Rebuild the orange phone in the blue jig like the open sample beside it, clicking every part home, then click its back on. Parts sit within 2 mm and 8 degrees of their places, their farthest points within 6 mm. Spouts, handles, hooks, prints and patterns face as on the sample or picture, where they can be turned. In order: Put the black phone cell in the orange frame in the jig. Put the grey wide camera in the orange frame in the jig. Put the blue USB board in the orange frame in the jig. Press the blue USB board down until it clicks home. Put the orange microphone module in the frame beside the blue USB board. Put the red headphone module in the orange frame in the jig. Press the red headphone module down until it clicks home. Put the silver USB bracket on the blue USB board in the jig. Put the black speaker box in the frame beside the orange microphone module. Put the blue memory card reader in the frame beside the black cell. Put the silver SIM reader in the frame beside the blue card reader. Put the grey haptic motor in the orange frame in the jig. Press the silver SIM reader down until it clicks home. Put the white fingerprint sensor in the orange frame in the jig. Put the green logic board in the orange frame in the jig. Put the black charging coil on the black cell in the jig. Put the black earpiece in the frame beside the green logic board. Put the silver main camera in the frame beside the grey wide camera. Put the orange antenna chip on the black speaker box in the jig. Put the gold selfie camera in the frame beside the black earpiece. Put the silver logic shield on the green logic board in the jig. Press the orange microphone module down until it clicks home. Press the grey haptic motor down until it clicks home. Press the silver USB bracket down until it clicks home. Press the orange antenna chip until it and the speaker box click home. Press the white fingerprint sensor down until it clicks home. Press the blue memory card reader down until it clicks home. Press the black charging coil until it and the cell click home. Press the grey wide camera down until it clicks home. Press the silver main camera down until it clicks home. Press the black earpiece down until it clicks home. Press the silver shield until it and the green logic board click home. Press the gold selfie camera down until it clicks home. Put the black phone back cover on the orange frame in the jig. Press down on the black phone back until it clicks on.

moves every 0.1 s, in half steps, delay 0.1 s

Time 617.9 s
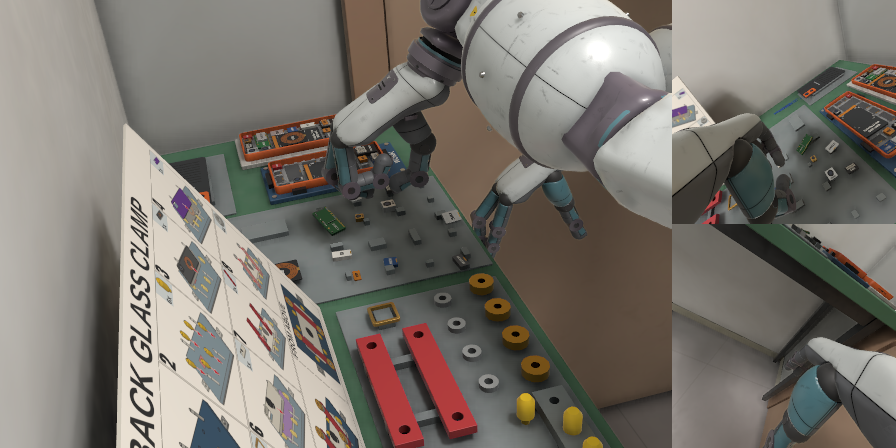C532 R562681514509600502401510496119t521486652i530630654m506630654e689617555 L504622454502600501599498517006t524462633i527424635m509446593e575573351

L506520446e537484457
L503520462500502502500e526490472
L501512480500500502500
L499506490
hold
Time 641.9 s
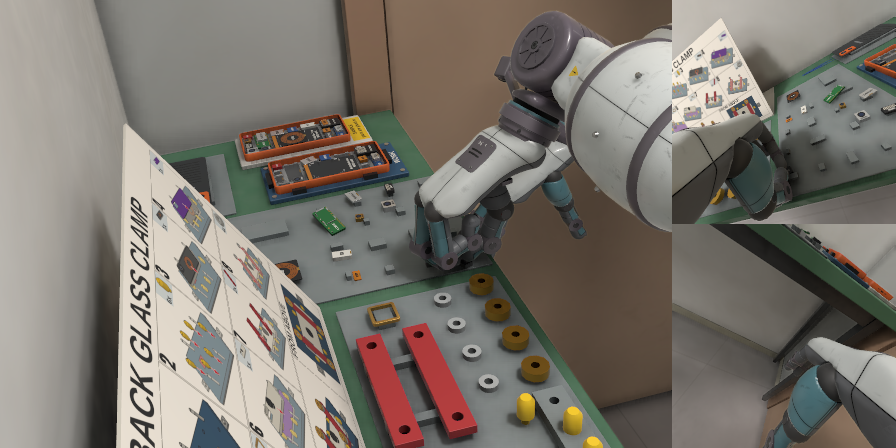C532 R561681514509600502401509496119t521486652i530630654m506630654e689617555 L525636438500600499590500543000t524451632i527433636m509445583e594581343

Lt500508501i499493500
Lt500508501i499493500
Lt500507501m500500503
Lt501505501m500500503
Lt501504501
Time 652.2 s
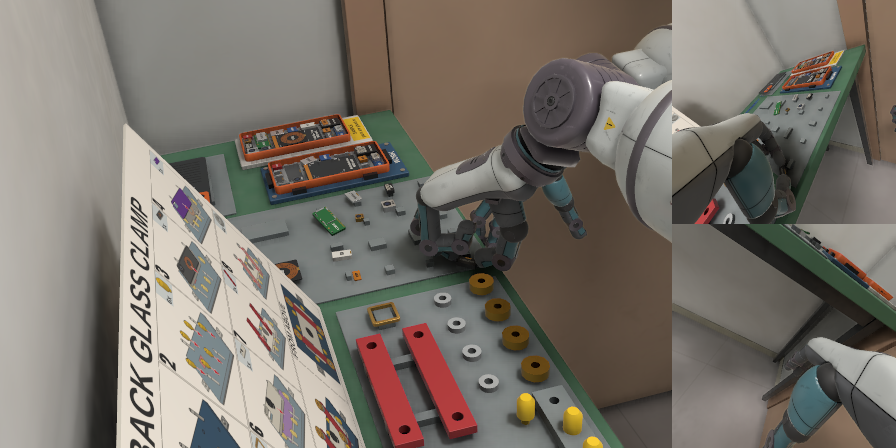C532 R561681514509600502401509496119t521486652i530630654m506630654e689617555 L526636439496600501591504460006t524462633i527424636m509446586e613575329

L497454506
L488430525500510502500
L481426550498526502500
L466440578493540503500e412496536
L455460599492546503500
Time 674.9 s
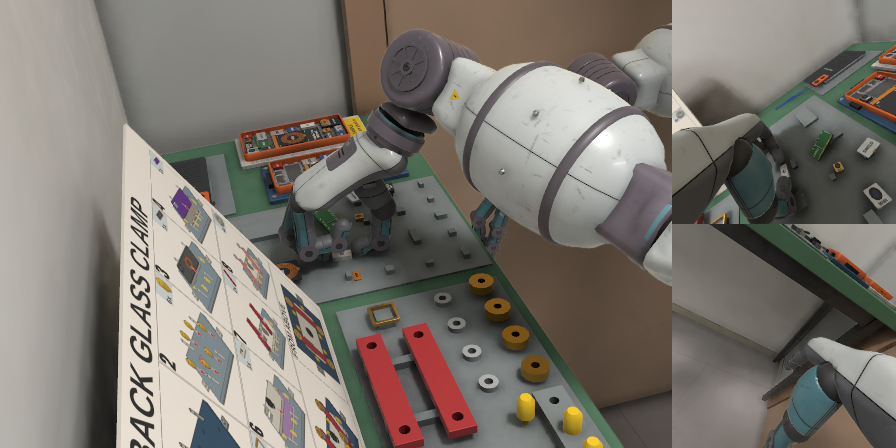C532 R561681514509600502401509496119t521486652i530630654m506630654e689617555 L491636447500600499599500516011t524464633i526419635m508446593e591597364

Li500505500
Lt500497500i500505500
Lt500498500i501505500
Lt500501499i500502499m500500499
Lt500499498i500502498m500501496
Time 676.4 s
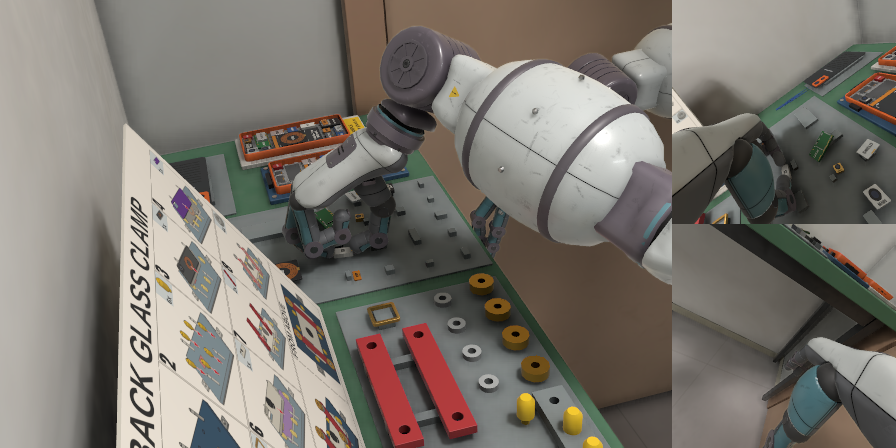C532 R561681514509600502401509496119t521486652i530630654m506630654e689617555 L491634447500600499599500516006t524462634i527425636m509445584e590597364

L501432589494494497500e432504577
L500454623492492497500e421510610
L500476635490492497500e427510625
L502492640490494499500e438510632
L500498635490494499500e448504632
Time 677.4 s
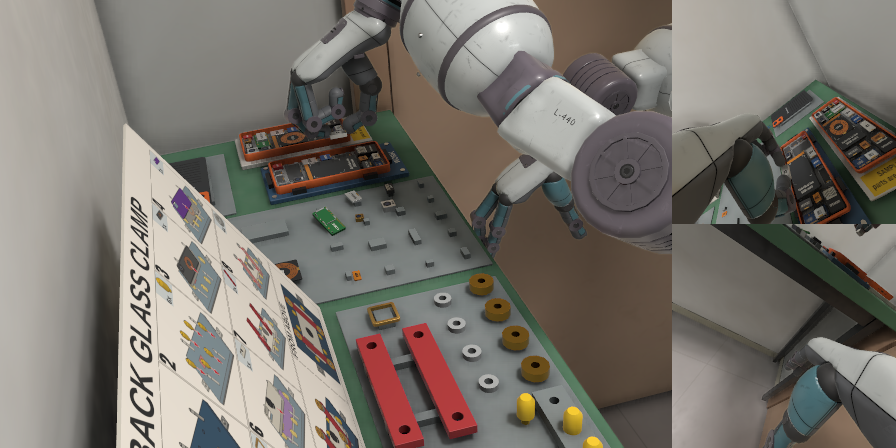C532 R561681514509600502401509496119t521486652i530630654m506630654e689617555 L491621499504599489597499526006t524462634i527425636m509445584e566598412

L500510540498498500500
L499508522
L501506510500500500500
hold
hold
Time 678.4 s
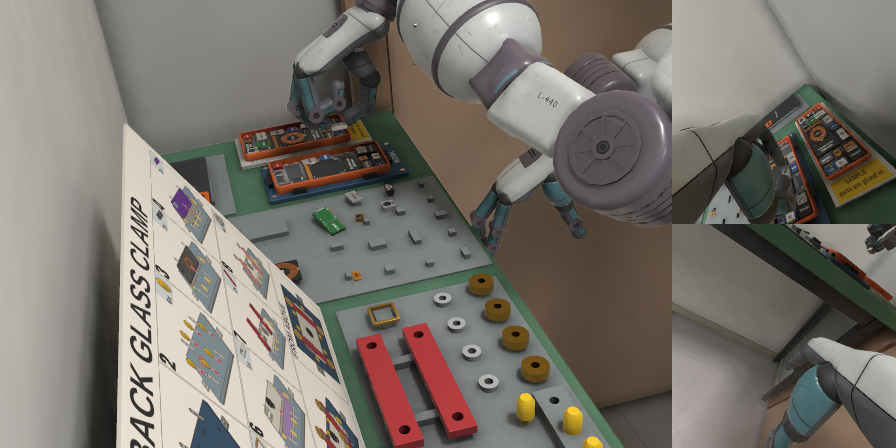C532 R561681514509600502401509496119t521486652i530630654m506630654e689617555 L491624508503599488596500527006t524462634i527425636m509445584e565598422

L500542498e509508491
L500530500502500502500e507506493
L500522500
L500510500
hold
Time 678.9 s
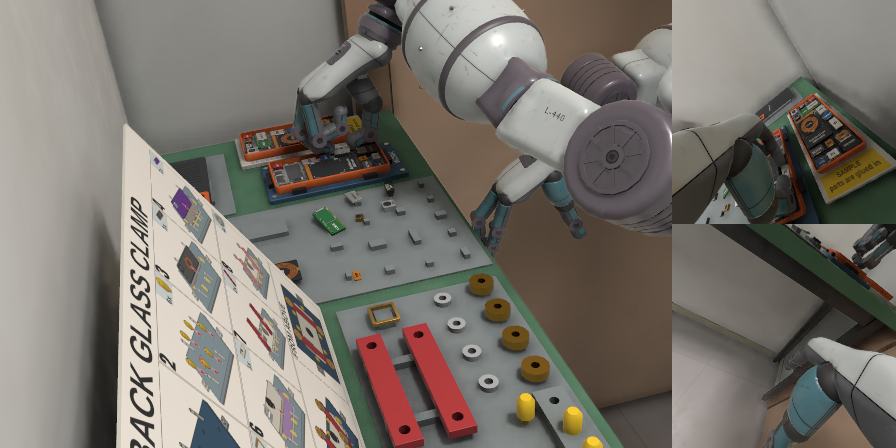C532 R561681514509600502401509496119t521486652i530630654m506630654e689617555 L491633508503599488596501527006t524462634i527425636m509445584e567600421

hold
hold
hold
Lt500498499i500502499
Lt500501500i500501500
Li500499500
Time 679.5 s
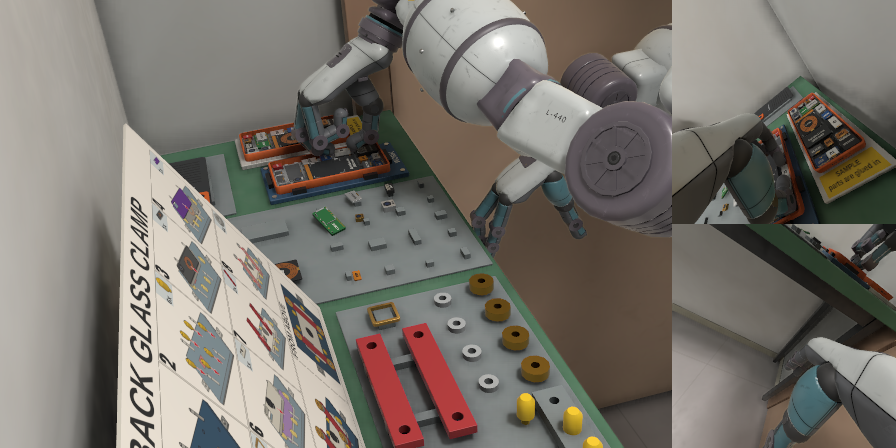C532 R561681514509600502401509496119t521486652i530630654m506630654e689617555 L491633508503599488596501527006t524462634i527425636m509445584e568600421

Lt500501500
Lt500501500i500498500
Lt500502500i500498500
Lt500503500i500497500
hold
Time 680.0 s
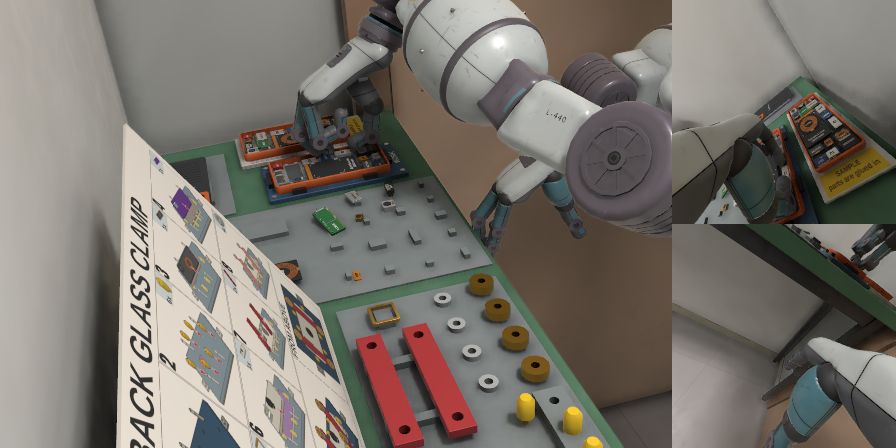C532 R561681514509600502401509496119t521486652i530630654m506630654e689617555 L491633508503599488596501527010t524464634i527423636m509445584e568600421

hold
hold
L500490500
L500470500
L500458500t500499500i499499500m500500503
L500458500t500498500m500501506
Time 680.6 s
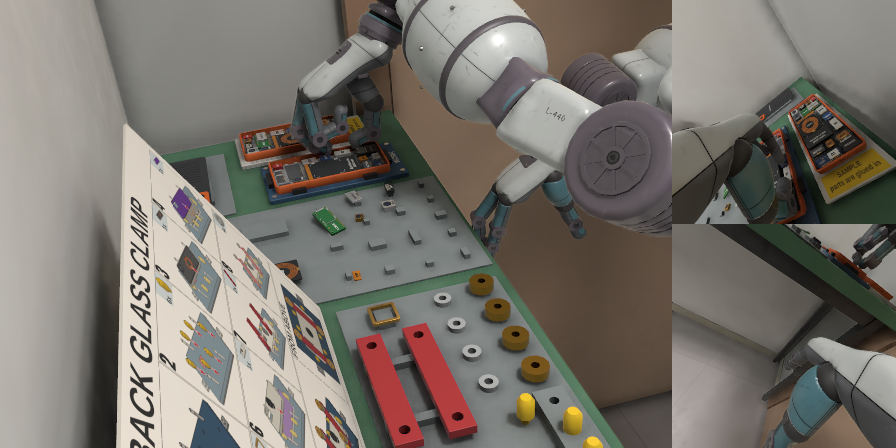C532 R561681514509600502401509496119t521486652i530630654m506630654e689617555 L491631508503599488596501527012t524466634i527421636m509445584e567600421

L500470500i499499499m500500507
L500480500i500500499m500500506
L500490500
Lt500499500
Lm500500501
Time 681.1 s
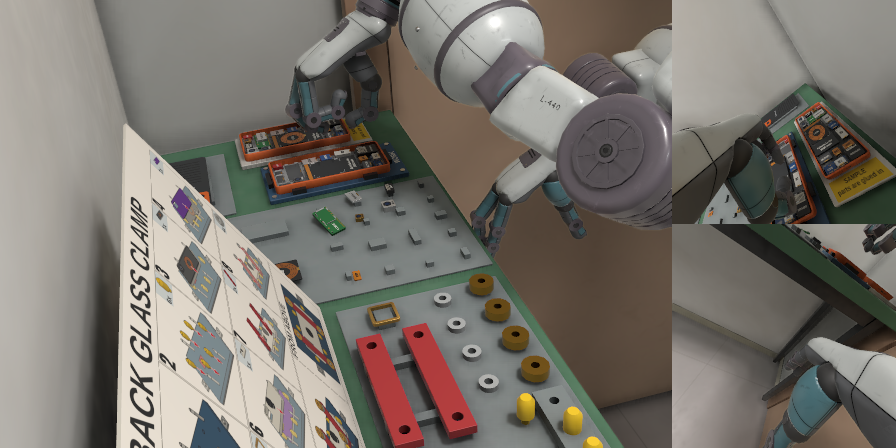C532 R561681514509600502401509496119t521486652i530630654m506630654e689617555 L491624508503599488596501527011t524464634i526420635m509446592e565598421

hold
hold
L499488467506492503500
L500480433513484506500e519512442
L498482391521476507500e538522408
L499492370525474508500e554528395
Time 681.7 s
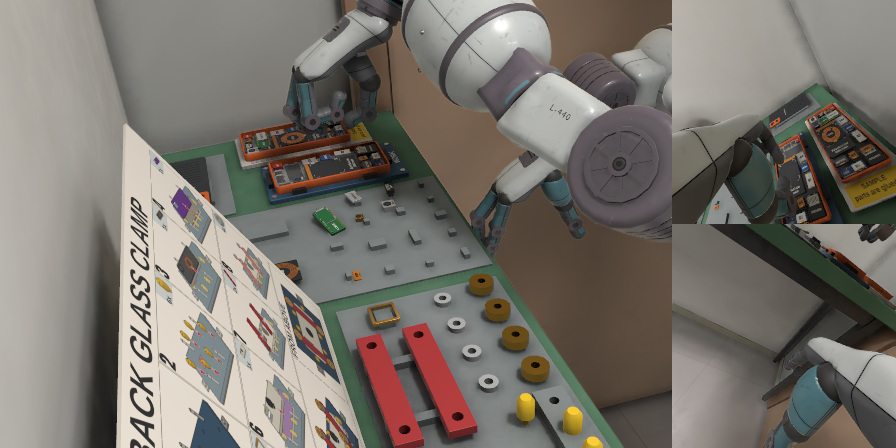C532 R561681514509600502401509496119t521486652i530630654m506630654e689617555 L491621500501600494594502534010t524463634i526420635m509446593e567599416

L498500362525472508500e564530392
L498504372523474507500e567524403
L497508393521478505500e562518420
L499514411518480503500e556514437
L499524435514484502500e545512456
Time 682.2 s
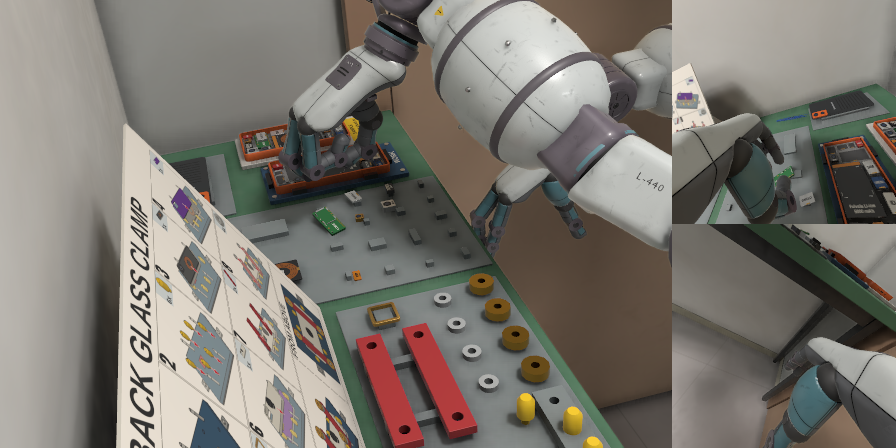C532 R561681514509600502401509496119t521486652i530630654m506630654e689617555 L490622470494599515585497553010t524463634i526420635m509446593e582605392

L500526456510490501500
L499520476
L498512486502498500500
L499506496500498500500
hold
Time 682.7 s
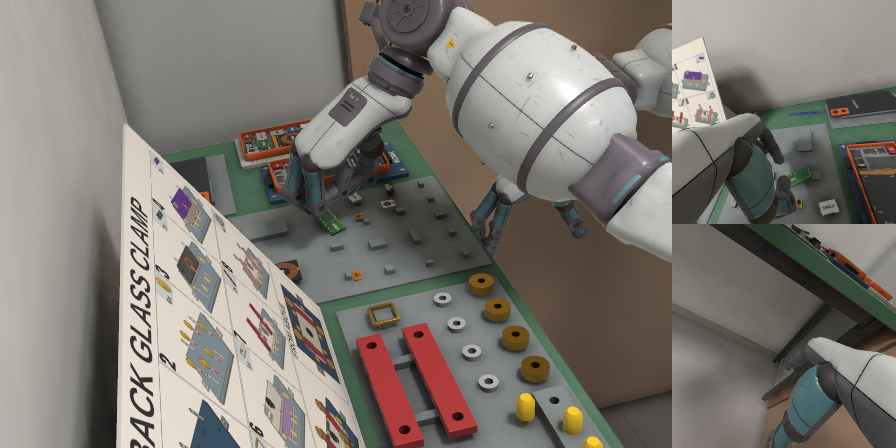C532 R561681514509600502401509496119t521486652i530630654m506630654e689617555 L490626462492598520581495558010t524463634i526420635m509446593e589607385

hold
hold
L495516507
L490534513
L489544517498500500500
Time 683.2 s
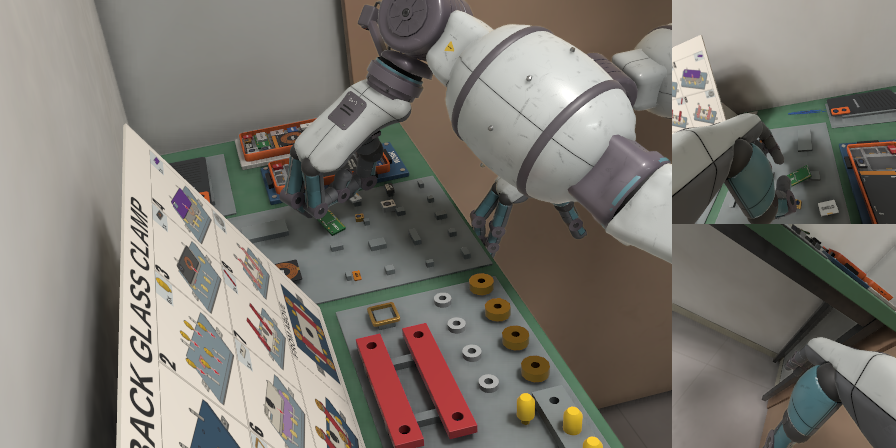C532 R561681514509600502401509496119t521486652i530630654m506630654e689617555 L489629463492598520581495558010t524463634i526420635m509446593e590608386

L490540513
L493528507
L497520504
L500508502
hold
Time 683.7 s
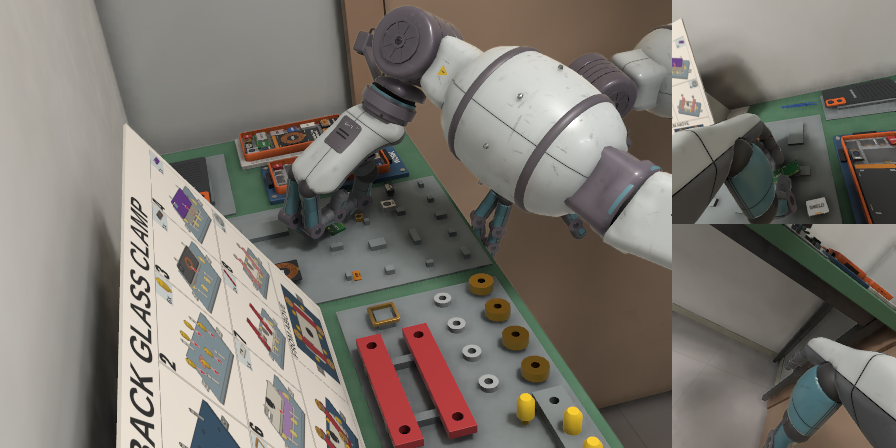C532 R561681514509600502401509496119t521486652i530630654m506630654e689617555 L488636465492598519581495559010t524463634i526420635m509446593e591609388

hold
Lt500499499i500502500
Lt500496499i501505500
hold
Lt500496500i501505500
Lt500501500i499500500
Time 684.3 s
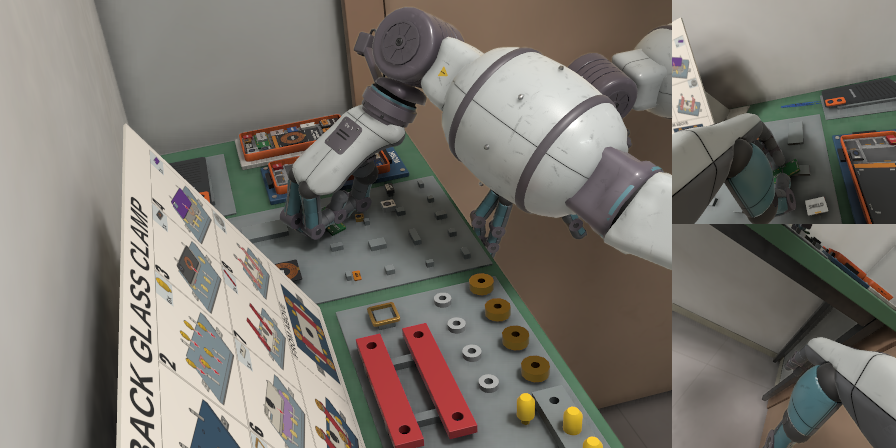C532 R561681514509600502401509496119t521486652i530630654m506630654e689617555 L488636465492598519581495559005t524461633i527424635m509446593e591610388

Lt500500499i500502499m500500499
Li500503498m500500496
Lt500498499i501504499
Lm500500496
Lt500497499m500500496
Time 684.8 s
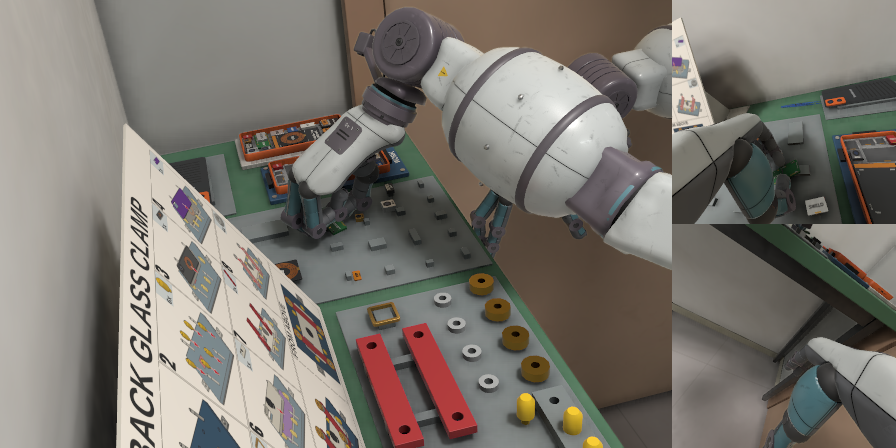C532 R561681514509600502401509496119t521486652i530630654m506630654e689617555 L488636465492598519581495559006t524462633i527426635m509446589e591610388

Lm500500496
Lm500500496
L500482502e490494497
L499450506498502500500e476486499
L488424527490510499500e447476517
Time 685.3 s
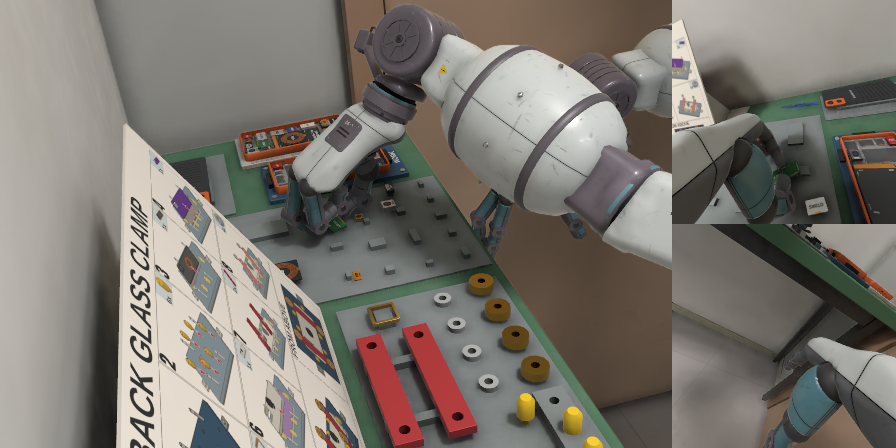C532 R561681514509600502401509496119t521486652i530630654m506630654e689617555 L488634465492598519581495559006t524462633i527426636m509446584e590609388

L477422559479520495500e416462546
L462440594471528494500e399454572
L453466612469532491500e398450588
L456494611471530490500e416454591
L462502596477526491500e435460584
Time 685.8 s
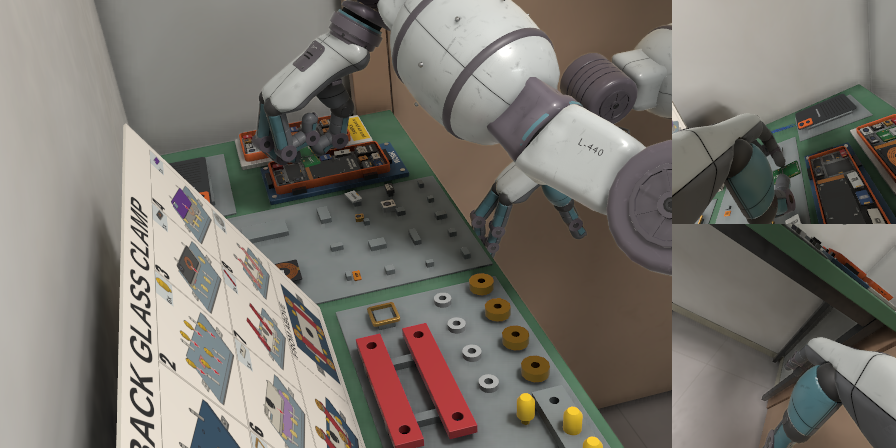C532 R561681514509600502401510496119t521486652i530630654m506630654e689617555 L480620483499600501591501541006t524462633i527426636m509446584e571600401

L469504574483520493500e454466568
L478512555486516496500e470476552
L486516538492510497500e483488534
L491510521
L497506510
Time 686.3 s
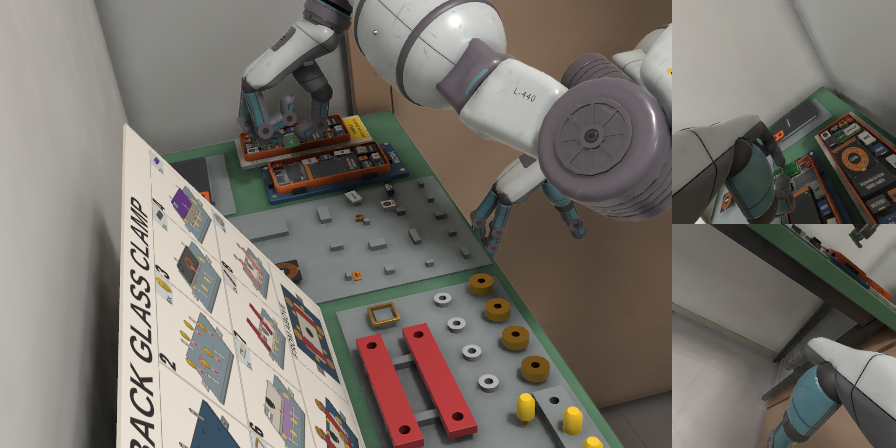C532 R561681514509600502401509496119t521486652i530630654m506630654e689617555 L474622499503599487596500528006t524462633i527426636m509446584e559592417

hold
hold
hold
hold
L500520500t502497499
L500538500
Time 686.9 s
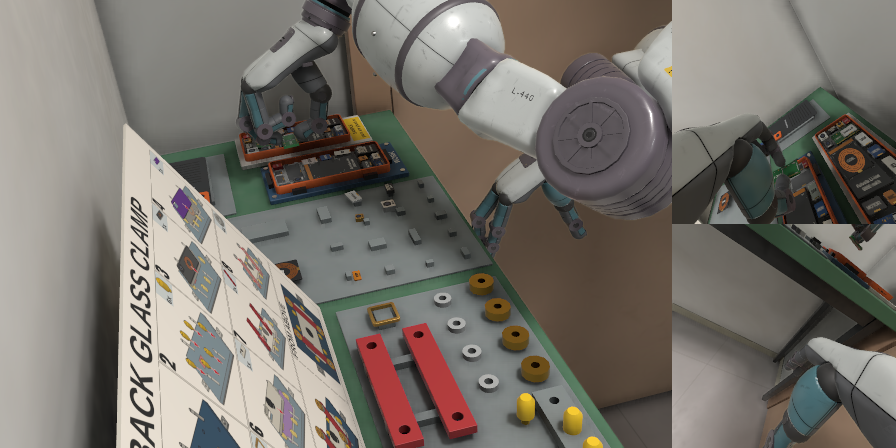C532 R561681514509600502401509496119t521486652i530630654m506630654e689617555 L474623499503599488596500528006t524462633i527426636m509446584e559592418

L500550500
L498542500
L500532500
L502522500
hold
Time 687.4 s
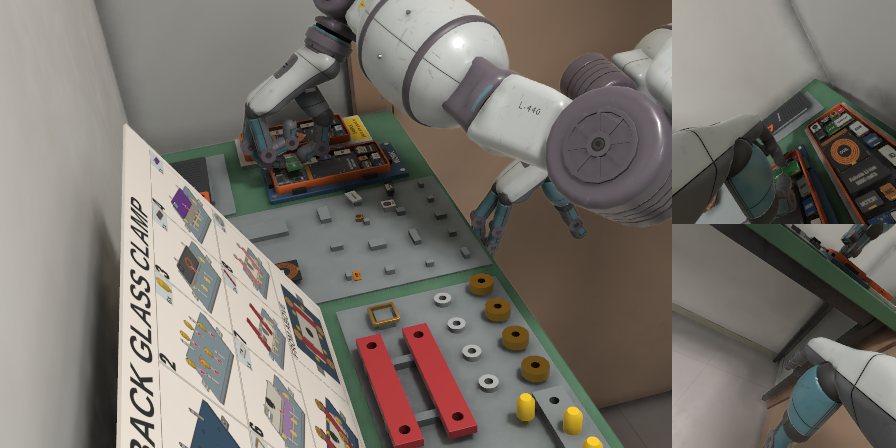C532 R561681514509600502401509496119t521486652i530630654m506630654e689617555 L474632499504599487596500528006t525462633i527426636m509446584e562595418

hold
hold
Lt500497499i500502499
Lt500499500i500501500
Lt500501500i500499500
hold
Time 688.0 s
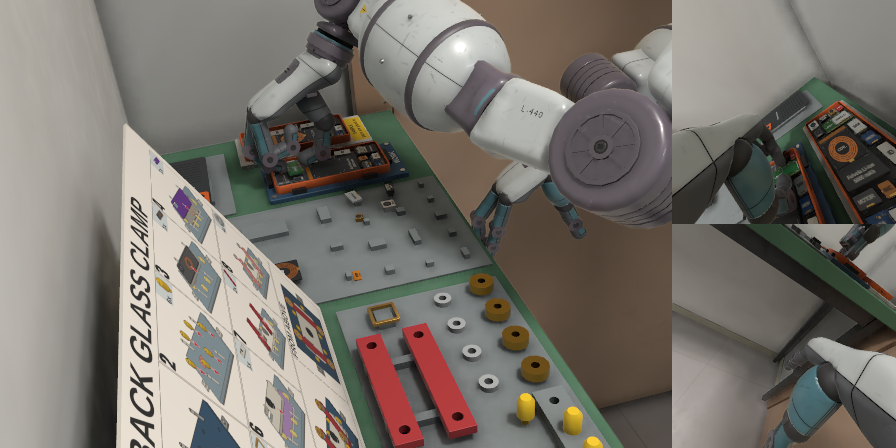C532 R561681514509600502401509496119t521486652i530630654m506630654e689617555 L474634499503599488596500528006t525462633i527426636m509446584e562596418

Lt500502500i500498500
Li500496500m500500504
Lt499500500i499497500m500500506
Lt499499500m500500507
L500498500m500500505
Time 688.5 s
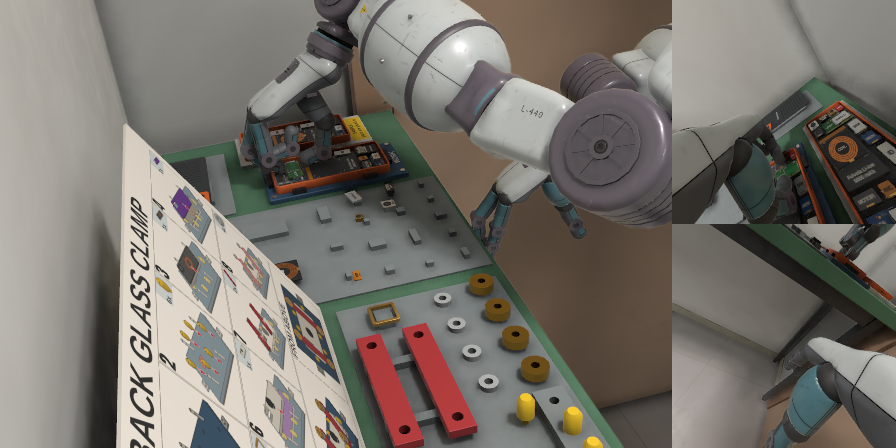C532 R561681514509600502401509496119t521486652i530630654m506630654e689617555 L474633499503599488596500528009t525463633i527422636m509446587e562596418

L500482500m500500503
L500464500m500500502e487486494
L498456500
L500464500500502500500
L500476500
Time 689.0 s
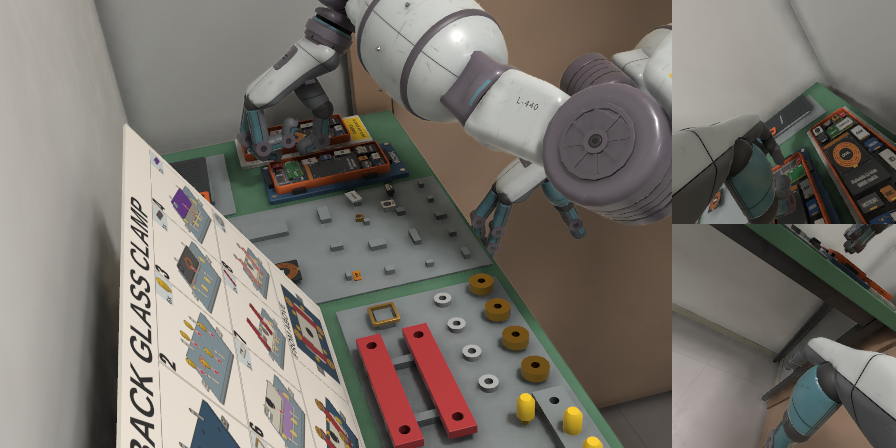C532 R561681514509600502401509496119t521486652i530630654m506630654e689617555 L474627499503599488596501528008t524462633i526422636m509446592e560593418

L500484500
L500490500
hold
hold
hold
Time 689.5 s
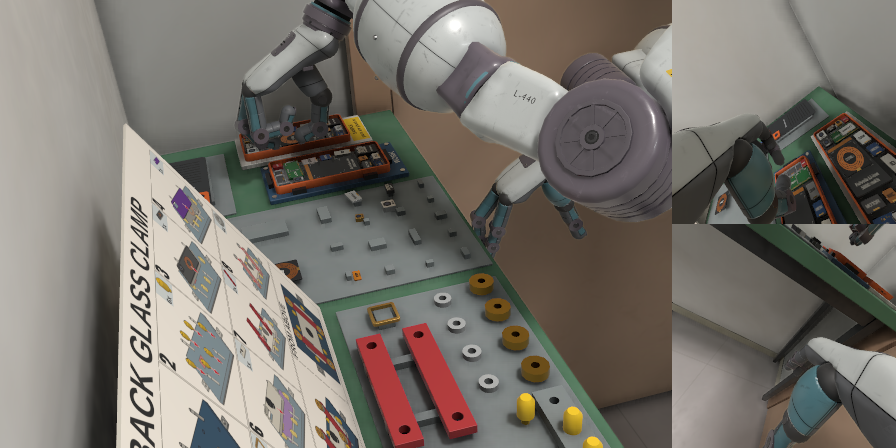C532 R561681514509600502401509496119t521486652i530630654m506630654e689617555 L474624499503599488596500527008t524462633i526422636m509446592e560593418

L501490468502500500500t500501500i500498499
L500482431504502501500t500505500i500495499
L498482389506504501500t500508501i499492500e523504396
L499492366508506501500t500509500i499490500e534504378
L501498355510506499500t500508500e544502367
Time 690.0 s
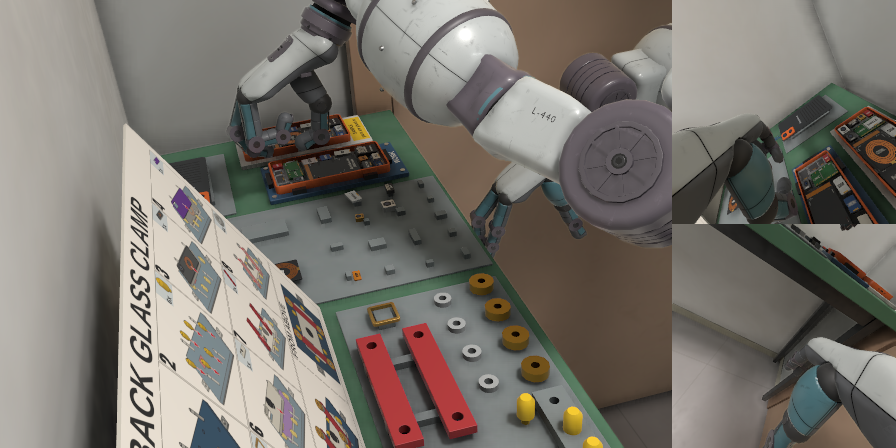C532 R561681514509600502401509496119t521486652i530630654m506630654e689617555 L474621485502600490597501525017t524468634i526416635m509446593e562593407

L501502357508506499500e551500372
L500500365508504501500t500502500e552494382
L500504377508504501500e552490394
L501510393506504501500
L501512411504504501500
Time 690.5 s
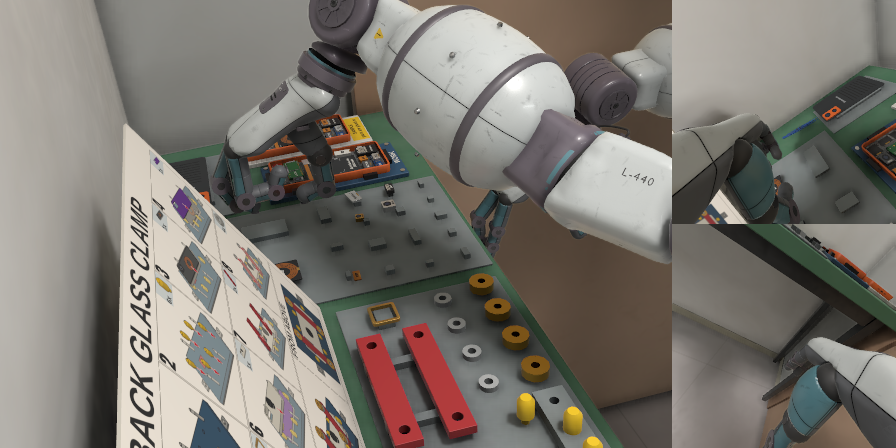C532 R561681514509600502401509496119t521486652i530630654m506630654e689617555 L474622451501600498598500521025t524474633i525410635m509446593e574593376

L499516435504502501500
L498518455
L500514474
L500508486
hold
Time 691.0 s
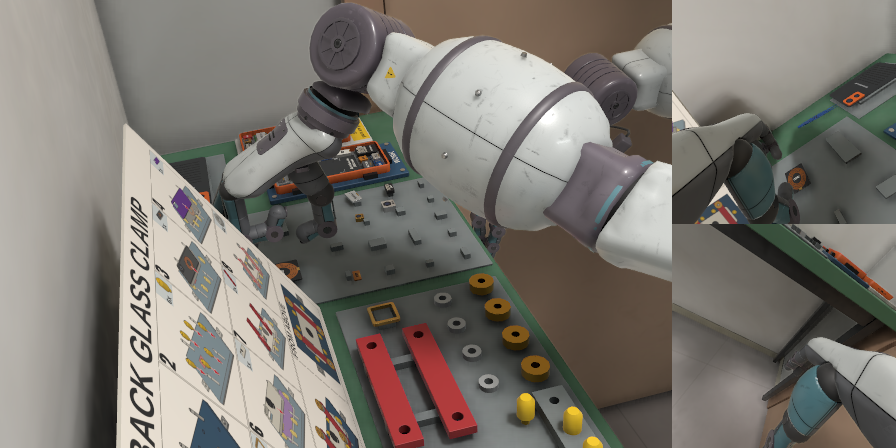C532 R561681514509600502401509496119t521486652i530630654m506630654e689617555 L474625438500600500598500519025t524474633i525410635m509446593e582592365

L500502500
hold
hold
hold
L497518506500498500500
L497534510500494500500
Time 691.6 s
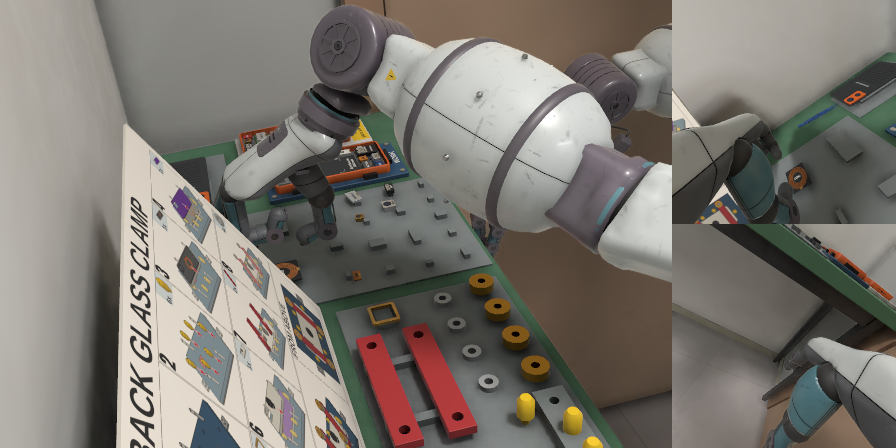C532 R561681514509600502401509496119t521486652i530630654m506630654e689617555 L474625438500600500598500519025t524474633i525410635m509446593e582592364

L498546512500494500500
L497540508500496502500e505510509
L500532502
L498520498500498500500
L500510500
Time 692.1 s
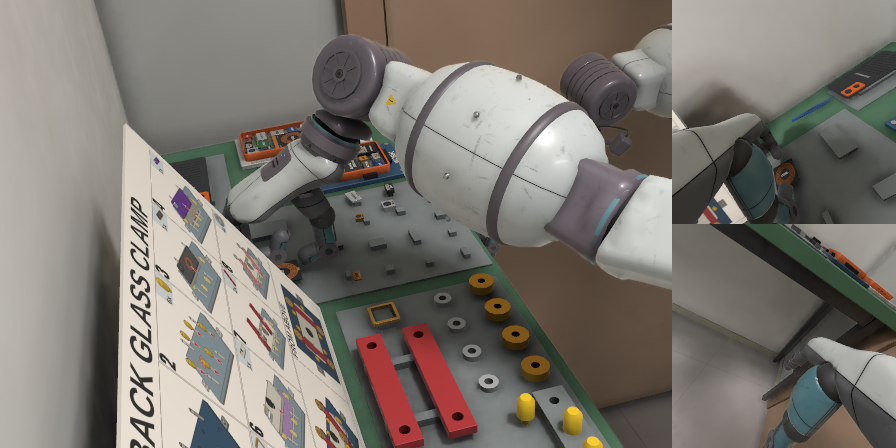C532 R561681514509600502401509496119t521486652i530630654m506630654e689617555 L473634440500600500597500523025t524474633i525410635m509446593e583594367

hold
hold
hold
hold
Lt500497500i500503500
Lt500495500i500505500
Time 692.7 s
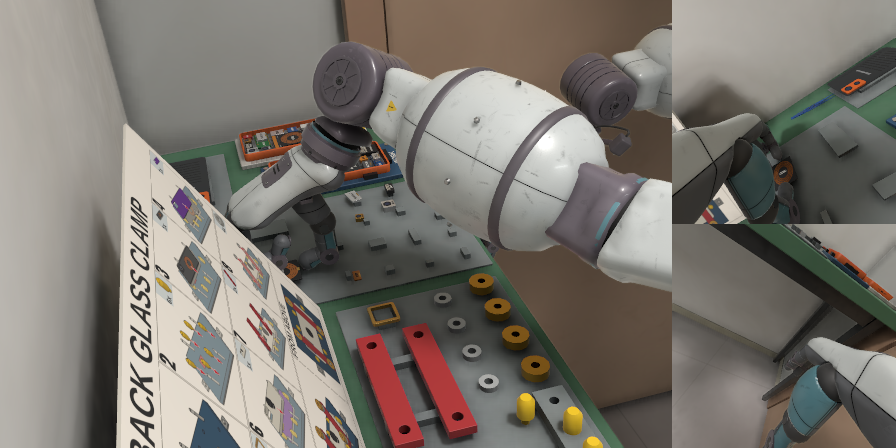C532 R561681514509600502401509496119t521486652i530630654m506630654e689617555 L473636440500600500597500523025t524474633i525410635m509446593e583595368

hold
Li501505500
Lt500499500i500502500
Lt500501499m500500499
Lt500500499i500502499m500500496
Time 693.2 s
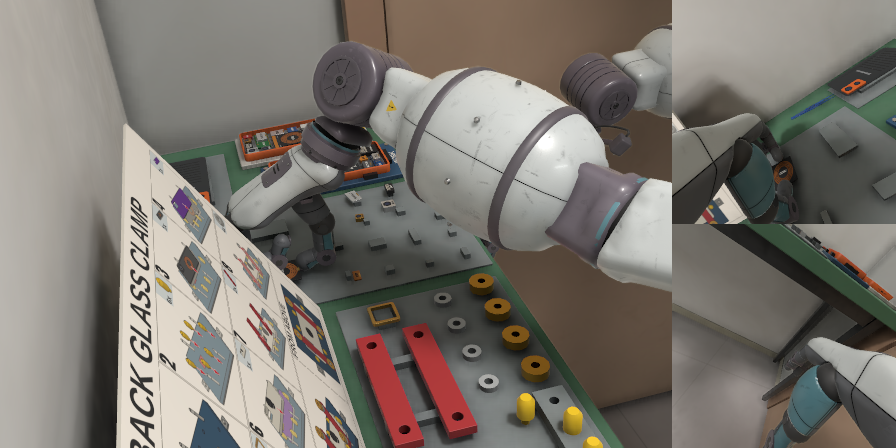C532 R561681514509600502401509496119t521486652i530630654m506630654e689617555 L473636440500600500597500523019t524470634i525415635m509446592e583595368

Lt500498499i500503499
Lm500500496
Lm500500496
Lt500497499i500503499m500500496
Lm500500496
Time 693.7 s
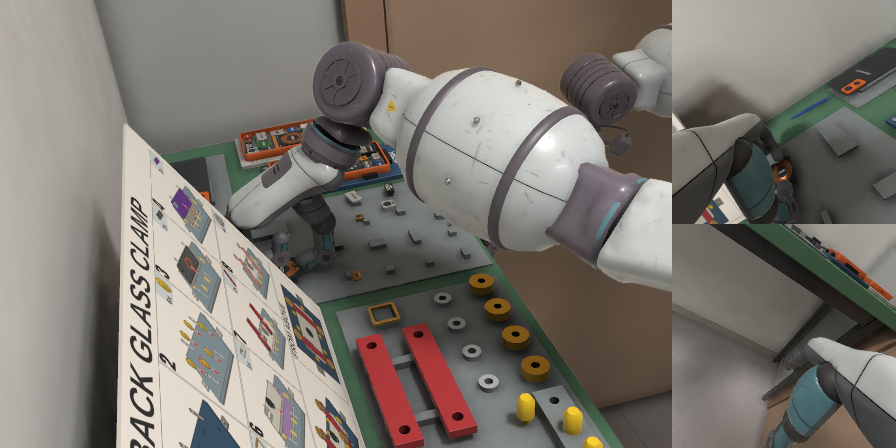C532 R561681514509600502401509496119t521486652i530630654m506630654e689617555 L473636440500600500597500523018t524470633i525416635m509446587e583595368

hold
L500494500
L501468504
L504438515
L511424550
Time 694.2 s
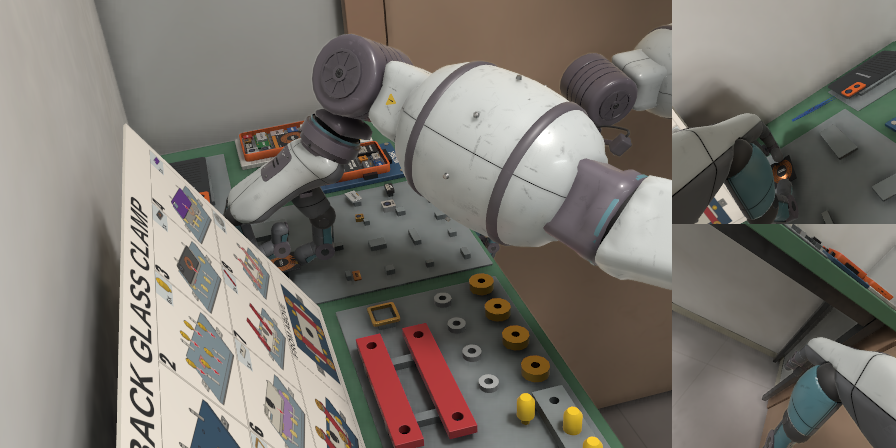C532 R561681514509600502401509496119t521486652i530630654m506630654e689617555 L473632440500600500597500523017t524469633i525416635m509446584e583595367

L518434585e459500549
L524458615e457508571
L526478625e462514583
L529494632500498500500e466518594
L528500629e470518595
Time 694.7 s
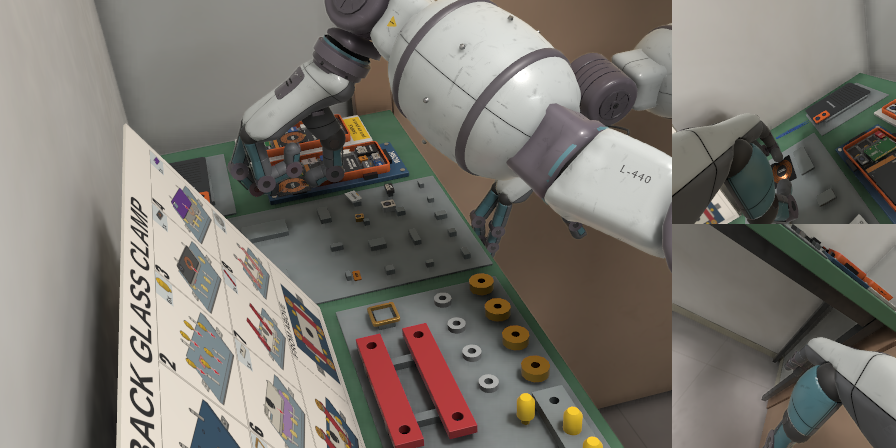C532 R561681514509600502401509496119t521486652i530630654m506630654e689617555 L478620464500600500597500523017t524469633i525416635m509446583e574595380

L525502619e475514591
L523502606e482510582
L520506588e486508571
L516510573500500500500e492506557
L511514552
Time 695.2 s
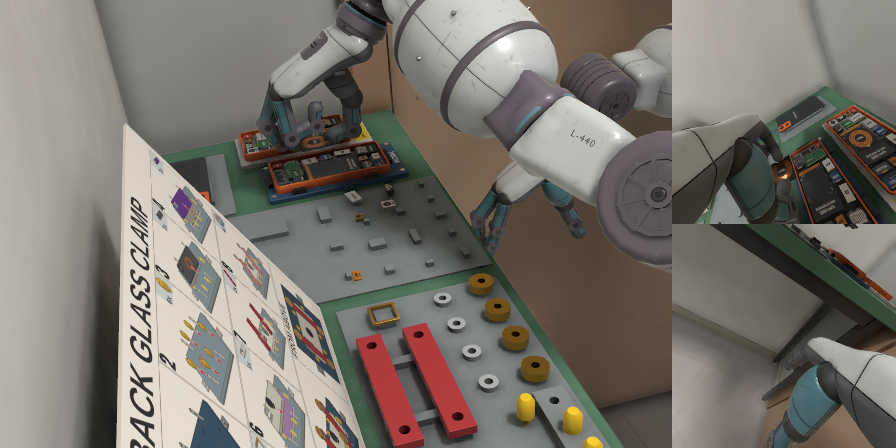C532 R561681514509600502401509496119t521486652i530630654m506630654e689617555 L484621491500600500597500524017t524469633i525416635m509446583e569598401

L507510537
L505508521
L503506510
hold
hold
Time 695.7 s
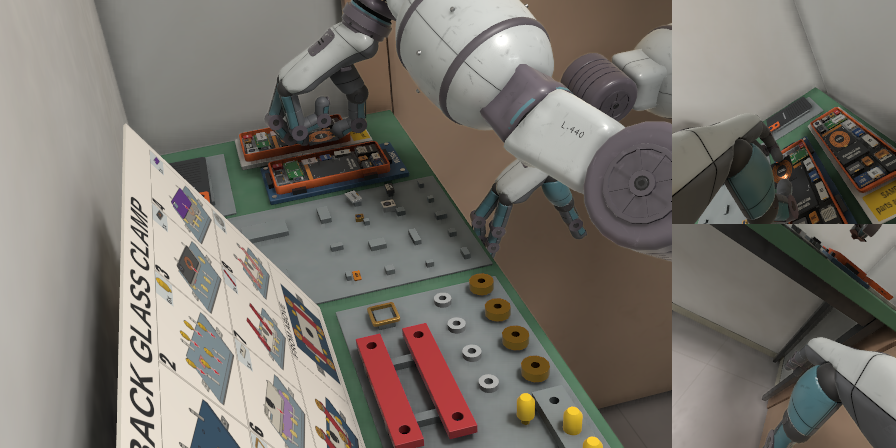C532 R561681514509600502401509496119t521486652i530630654m506630654e689617555 L486623498500600500597500525017t524469633i525416635m509446583e568600408

hold
L502518498
L504536499500498500500
L504548499
L502540500
L500532500
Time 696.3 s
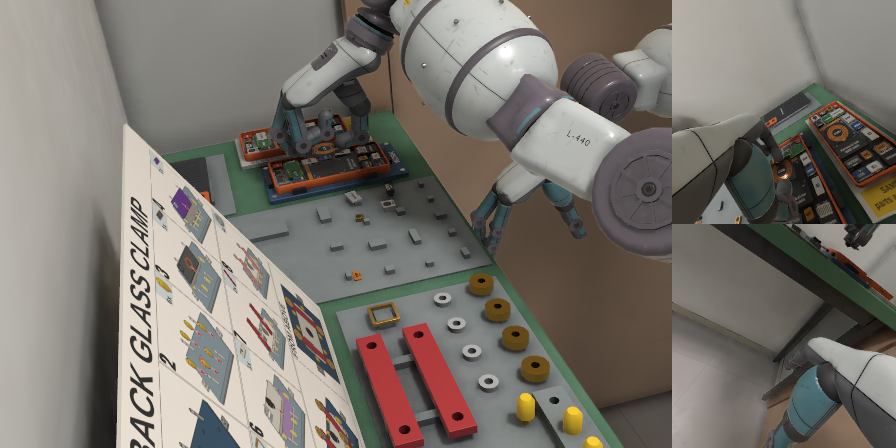C532 R561681514509600502401510496119t521486652i530630654m506630654e689617555 L486629498500600500597500525017t524469633i525416635m509446583e571601408

L500522498
hold
hold
hold
hold
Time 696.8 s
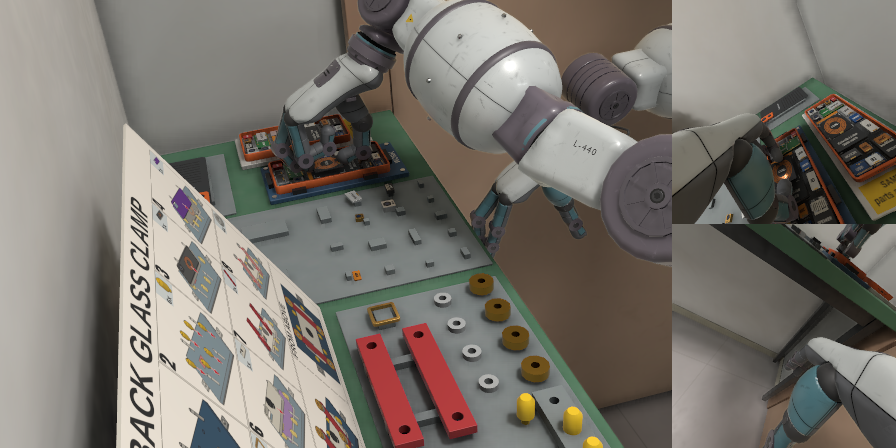C532 R561681514509600502401509496119t521486652i530630654m506630654e689617555 L486633498500600500597500525017t524469633i525416635m509446583e572603408

Lt500499500
Li500501500
Lt500501500i500499500
hold
Lt500502500i500498500
Lt500502500
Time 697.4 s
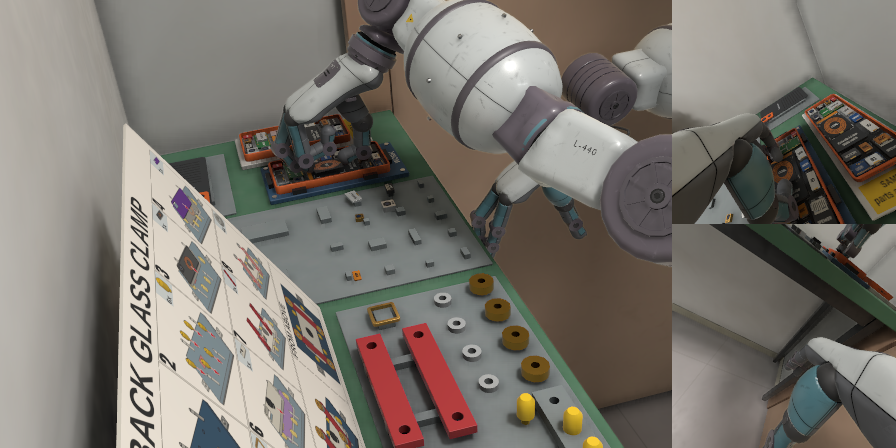C532 R561681514509600502401509496119t521486652i530630654m506630654e689617555 L486633498500600500597500525018t524469633i525415635m509446583e572603408

Lt500502500i500497500
hold
L500498500i499498500
L500482500e488492498
L500464502m500500502e482488499
